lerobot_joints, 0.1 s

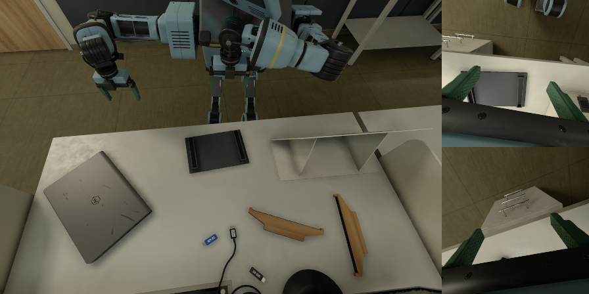R joints -44 82 98 121 99 -103 25, 361 -484 133, 4 3 -100, 0 100 3, 110. L joints 144 3 -78 104 110 -98 104, 361 -58 204, 0 0 -100, 0 100 0, 110. Torso joints 257. Base. Camera 935 -95 774, -48 2 -88, -1 100 2
{"right_j1.pos": -43.8, "right_j2.pos": 82.1, "right_j3.pos": 97.6, "right_j4.pos": 121.5, "right_j5.pos": 98.8, "right_j6.pos": -102.9, "right_j7.pos": 25.0, "right_grip.pos": 100, "left_j1.pos": 143.9, "left_j2.pos": 3.5, "left_j3.pos": -78.1, "left_j4.pos": 104.0, "left_j5.pos": 110.5, "left_j6.pos": -97.7, "left_j7.pos": 103.7, "left_grip.pos": 100, "t1.pos": 256.9, "forward.pos": 0.0, "left.pos": 0.0, "turn_left.pos": 0.0}

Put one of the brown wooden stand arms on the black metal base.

{"right_j1.pos": -41.9, "right_j2.pos": 81.8, "right_j3.pos": 95.5, "right_j4.pos": 121.4, "right_j5.pos": 98.7, "right_j6.pos": -101.3, "right_j7.pos": 24.7, "right_grip.pos": 100, "left_j1.pos": 144.0, "left_j2.pos": 3.5, "left_j3.pos": -78.0, "left_j4.pos": 103.9, "left_j5.pos": 110.6, "left_j6.pos": -97.8, "left_j7.pos": 103.7, "left_grip.pos": 100, "t1.pos": 255.5, "forward.pos": 0.0, "left.pos": 0.0, "turn_left.pos": 0.0}
